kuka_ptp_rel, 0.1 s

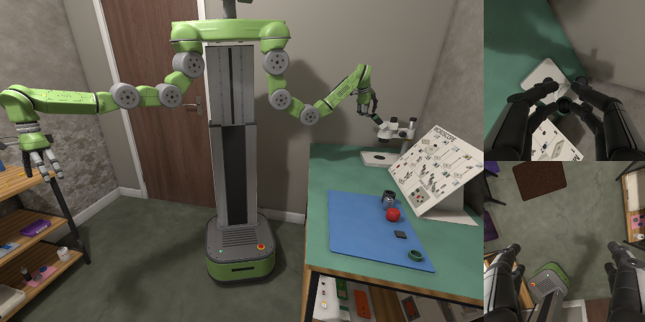R joints 58 44 40 17 147 121 -152, 431 -697 997, 15 2 -99, -58 -81 -10, 126, tips 18 -74 147, 18 74 147, -18 74 147, -18 -74 147. L joints 85 9 38 87 113 131 -26, 42 738 1056, -29 49 -82, -36 74 57, 16, tips 19 16 147, 18 -16 147, -18 -17 146, -18 16 146. Torso joints 739. Base. Camera 1193 -79 1348, -90 9 -42, 11 99 -3

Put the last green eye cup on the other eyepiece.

L: PTP_REL {A1 -0.04, A2 -0.57, A3 0.94, A4 0.29, A5 -0.79, A6 1.08, A7 -0.92}
L: GRIP(19.1)
L: SET_thumb({thumb_x 0.0, thumb_y 3.0, thumb_z 0.0})
L: SET_index({index_x 0.0, index_y -2.6, index_z 0.1})
L: SET_middle({middle_x 0.0, middle_y -2.6, middle_z 0.5})
L: SET_ring({ring_x 0.0, ring_y 2.6, ring_z 0.5})
